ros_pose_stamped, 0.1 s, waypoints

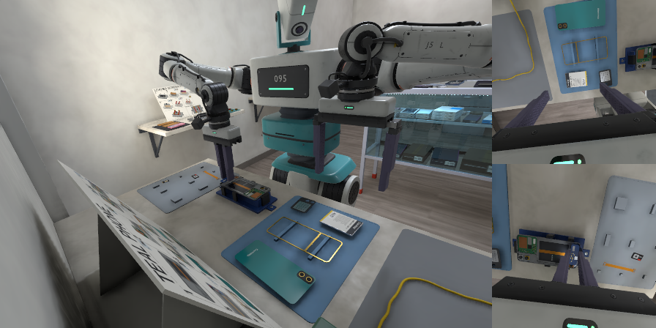R 374 -60 59, 0 0 -100, -1 -100 0, 19. L 328 309 142, 0 0 -100, -2 -100 0, 128. Base. Camera 798 489 393, -63 -67 -40, -70 71 -10
right_pose: {position: {x: 0.3743, y: -0.0601, z: 0.0587}, orientation: {x: -1.000, y: 0.003, z: 0.000, w: 0.002}}
right_gripper: {position: 0.0194}
left_pose: {position: {x: 0.3284, y: 0.3091, z: 0.1424}, orientation: {x: 1.000, y: -0.008, z: 0.000, w: 0.001}}
left_gripper: {position: 0.1280}
base: {forward: 0.0000, left: 0.0000, turn_left: 0.000}

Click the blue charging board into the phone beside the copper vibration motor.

right_pose: {position: {x: 0.3743, y: -0.0601, z: 0.0547}, orientation: {x: -1.000, y: 0.003, z: 0.000, w: 0.001}}
right_gripper: {position: 0.0100}
left_pose: {position: {x: 0.3286, y: 0.3097, z: 0.1428}, orientation: {x: 1.000, y: -0.003, z: 0.000, w: 0.002}}
